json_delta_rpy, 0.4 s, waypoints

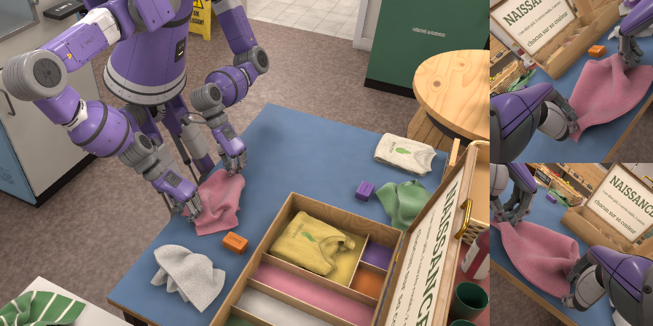R 273 -362 820, 8 0 -100, 99 8 8, 23, tips 15 27 124, 21 66 125, 4 66 125, -13 66 122. L 302 -174 829, 0 0 -100, -95 31 0, 0, tips 15 -44 122, 22 -59 125, 3 -58 125, -13 -52 122. Base. Camera 765 -1006 1699, -33 67 -66, 89 45 0

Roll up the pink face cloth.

{"right": {"position": {"x": 1.8, "y": -0.4, "z": -6.5}, "rotation": {"roll": 0.0, "pitch": -0.1, "yaw": -0.1}, "grip": 0.23, "thumb": {"thumb_x": 0.5, "thumb_y": 2.1, "thumb_z": -0.1}, "index": {"index_x": 0.0, "index_y": -1.2, "index_z": -0.1}, "ring": {"ring_x": 0.0, "ring_y": -2.0, "ring_z": 0.0}}, "left": {"position": {"x": 0.0, "y": 0.1, "z": -0.1}, "thumb": {"thumb_x": 6.4, "thumb_y": -35.3, "thumb_z": -22.1}, "index": {"index_x": -2.3, "index_y": 25.8, "index_z": -12.3}, "middle": {"middle_x": 1.2, "middle_y": 12.7, "middle_z": -6.1}, "ring": {"ring_x": 0.0, "ring_y": -0.4, "ring_z": 0.0}}}
